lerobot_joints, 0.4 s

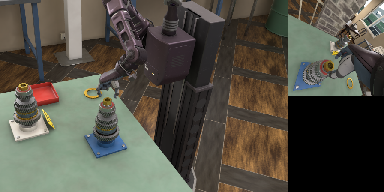R joints 137 -12 -112 102 106 -81 132, 390 120 254, 0 0 -100, 86 -52 0, 30, tips 13 10 105, 13 68 105, 5 36 62, -8 34 55, -18 33 50. Torso joints 590. Base. Camera 846 1045 992, -46 -68 -58, -86 50 10
{"j1.pos": 137.3, "j2.pos": -11.7, "j3.pos": -111.7, "j4.pos": 101.8, "j5.pos": 105.7, "j6.pos": -80.9, "j7.pos": 132.3, "grip.pos": 37, "thumb_x.pos": 12.5, "thumb_y.pos": 9.6, "thumb_z.pos": 104.6, "index_x.pos": 12.8, "index_y.pos": 67.5, "index_z.pos": 105.2, "middle_x.pos": 5.4, "middle_y.pos": 36.4, "middle_z.pos": 62.0, "ring_x.pos": -8.3, "ring_y.pos": 33.6, "ring_z.pos": 55.0, "little_x.pos": -18.2, "little_y.pos": 32.8, "little_z.pos": 49.8, "t1.pos": 589.5, "forward.pos": 0.0, "left.pos": 0.0, "turn_left.pos": 0.0}

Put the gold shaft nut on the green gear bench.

{"j1.pos": 133.6, "j2.pos": -12.5, "j3.pos": -112.1, "j4.pos": 103.1, "j5.pos": 102.3, "j6.pos": -81.1, "j7.pos": 136.0, "grip.pos": 28, "thumb_x.pos": 12.6, "thumb_y.pos": 15.7, "thumb_z.pos": 104.6, "index_x.pos": 12.8, "index_y.pos": 60.4, "index_z.pos": 105.2, "middle_x.pos": 5.4, "middle_y.pos": 36.6, "middle_z.pos": 62.7, "ring_x.pos": -8.2, "ring_y.pos": 33.6, "ring_z.pos": 55.9, "little_x.pos": -18.1, "little_y.pos": 32.8, "little_z.pos": 50.6, "t1.pos": 589.3, "forward.pos": 0.2, "left.pos": -0.1, "turn_left.pos": 0.0}
